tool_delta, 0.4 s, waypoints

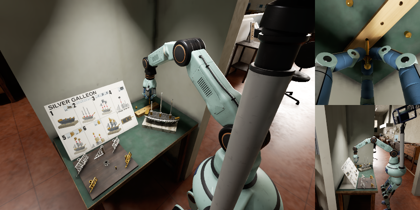R -27 596 887, 0 100 0, -81 0 59, 7, tips 0 -12 146, 10 5 146, -10 5 146. Base. Camera 705, 3 60 80, 100 -5 0

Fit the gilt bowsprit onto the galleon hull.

R542422364496501501493t500506497i490495494m510495495
